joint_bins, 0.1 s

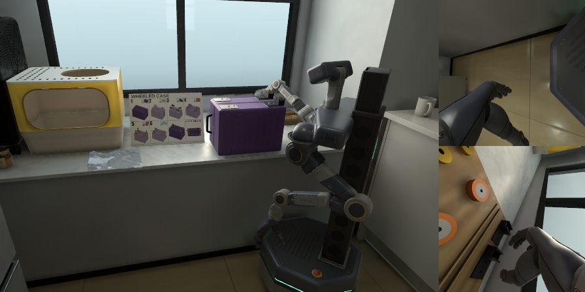R joints 54 83 -39 37 59 -61 -83, 647 -642 783, 35 -63 -69, 82 56 -8, 54, tips 15 12 125, 23 81 126, 6 81 125, -10 40 66, -21 39 59. L joints -13 -57 17 129 0 -63 -1, 127 305 428, -44 26 -86, -90 -4 44, 96, tips 15 12 123, 21 -106 124, 4 -106 125, -13 -107 122, -28 -104 102. Torso joints 253. Base. Camera -193 1353 1392, 46 -79 -41, -86 -51 3

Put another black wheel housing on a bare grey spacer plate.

126 123 133 122 135 142 104 144 128 128 128 128 128 128 128 128 128 128 128 128 128 128 128 128 128 128 128 128 128 128 255 128 128 128 128 128 128 128 128 128 128 128 128 128 128 128 128 128 128 128
